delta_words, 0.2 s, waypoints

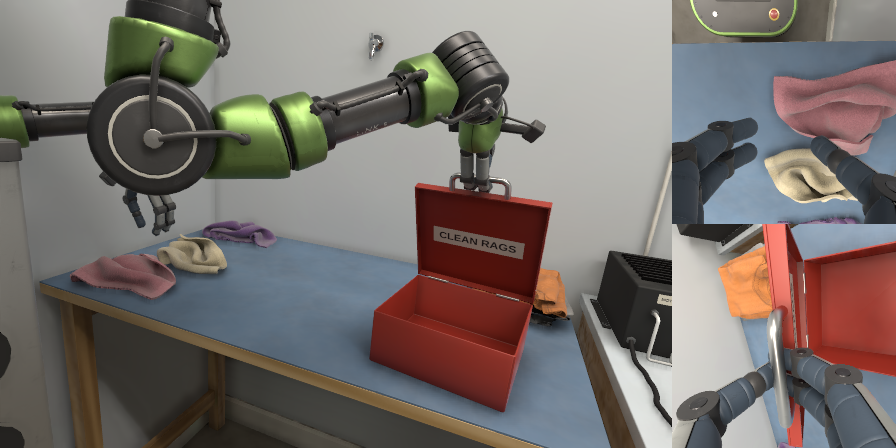R 243 89 661, 29 83 48, -43 56 -71, 0, tips 0 -8 142, 12 -4 144, -12 -4 144. L -365 236 807, 6 99 12, -87 -1 48, 44, tips 0 31 146, 12 -30 146, -12 -30 147. Base. Camera 397, 2 25 97, 100 -7 0

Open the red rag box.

R right 31 up 19 away 50 tipaway 1 tipright 1t500516491i500486492m500487492 L right 0 tipaway 0 open 1t500499500i500501500m500500500 B500500500
